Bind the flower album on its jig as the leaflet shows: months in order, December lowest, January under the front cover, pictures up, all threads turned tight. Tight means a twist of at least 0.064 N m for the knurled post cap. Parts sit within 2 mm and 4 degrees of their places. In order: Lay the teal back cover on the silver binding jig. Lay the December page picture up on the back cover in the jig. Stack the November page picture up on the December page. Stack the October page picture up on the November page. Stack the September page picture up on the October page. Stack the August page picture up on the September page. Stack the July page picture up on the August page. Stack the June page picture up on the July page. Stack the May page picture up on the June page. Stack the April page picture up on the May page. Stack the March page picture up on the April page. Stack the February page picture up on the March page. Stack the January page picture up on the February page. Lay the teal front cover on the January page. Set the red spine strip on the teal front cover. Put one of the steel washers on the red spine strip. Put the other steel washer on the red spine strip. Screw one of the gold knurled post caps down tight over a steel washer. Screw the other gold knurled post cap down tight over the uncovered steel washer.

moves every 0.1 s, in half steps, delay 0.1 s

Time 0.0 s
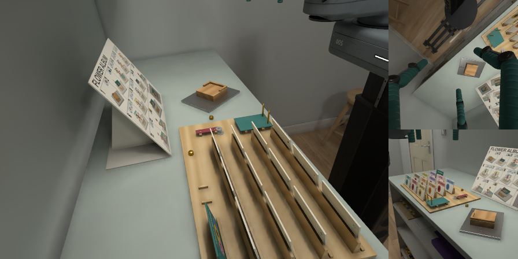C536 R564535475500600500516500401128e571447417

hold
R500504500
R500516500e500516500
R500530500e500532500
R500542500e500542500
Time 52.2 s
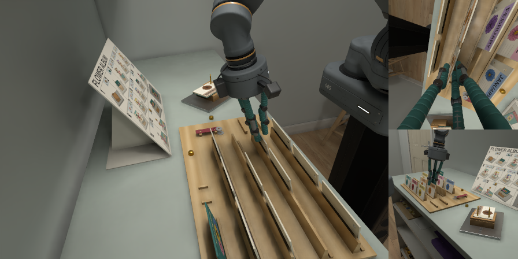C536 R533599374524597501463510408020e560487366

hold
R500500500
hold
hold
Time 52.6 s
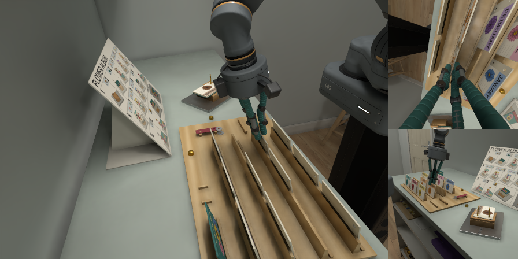C536 R533598374524597501463510408009e560487366

hold
hold
hold
hold
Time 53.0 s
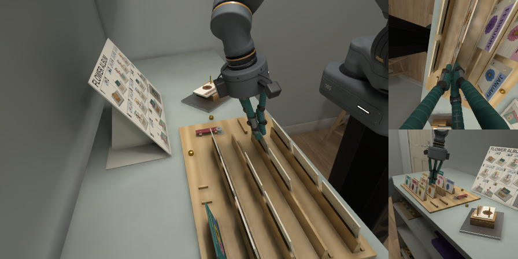C536 R533598374524597501463510408007e560487366

hold
R500478500
R500452500
R500422500
R503406506500506498500
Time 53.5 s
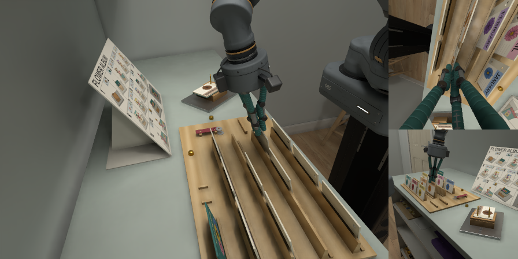C536 R533593374523597501463510408007e563484366

R506422527495530491500
R509454551487558482500
R509486569483576476500
R510504577482584474500
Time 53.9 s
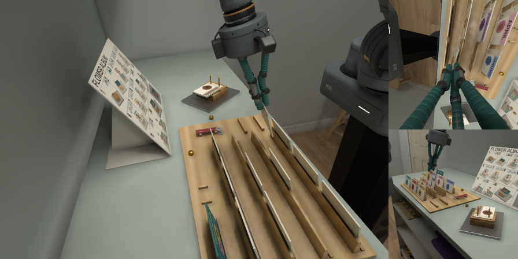C536 R535577380528596492444509417007e566480371

R513508579484588474500
R511508579485588476500
R509510580485586478500
R508512578485586478500
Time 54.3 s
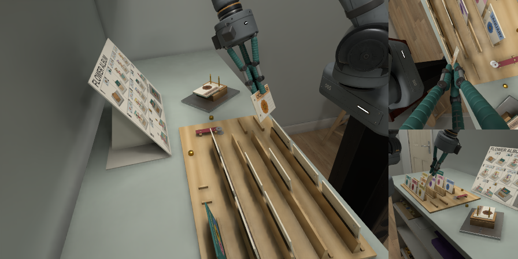C536 R537578397529587460407516466007e556484393

R508526574487580478500
R507546564487568482500
R503568538494540489500
R500580514e495548535
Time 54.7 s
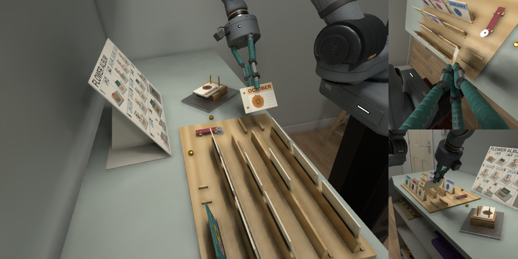C536 R539584413512577437407531521007e555491418

R500568498
R499544496502500502510
R500520502502500502507
hold
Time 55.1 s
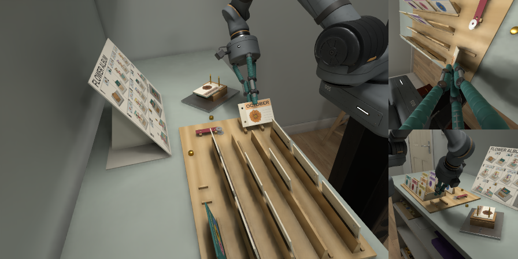C536 R539598414509576436409533526008e553500424

R500500498
R500502500500500500507
R498510514500500500500
R496522527500500500512
